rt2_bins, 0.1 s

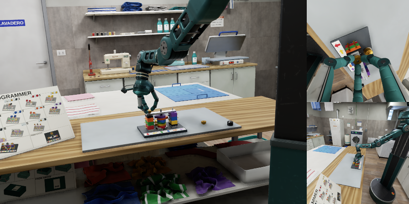R 532 -291 134, -2 -29 -96, -6 -95 29, 19, tips 0 -19 152, 15 9 151, -15 8 151. Base. Camera -143 789 473, 50 -83 -23, -86 -50 -5

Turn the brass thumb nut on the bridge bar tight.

0 128 128 128 128 128 86 251 128 128 128 128 128 128 127 128 129 128 128 128
